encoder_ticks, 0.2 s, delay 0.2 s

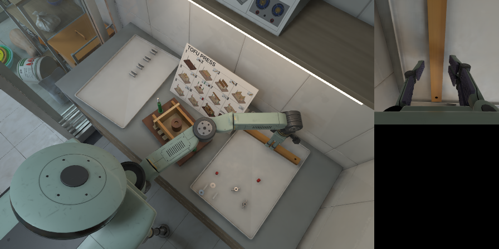R joints 9 100 97 43 78 93 36, 822 -350 57, 0 -1 -100, -100 -4 0, 56. Torso joints 615. Base. Camera 234 -267 1212, 31 24 -92, 63 -77 1
2150,3191,3147,2535,2934,3105,2461,56,615,0,0,2048

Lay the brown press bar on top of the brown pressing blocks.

2141,3173,3154,2552,2942,3083,2453,56,615,0,0,2048
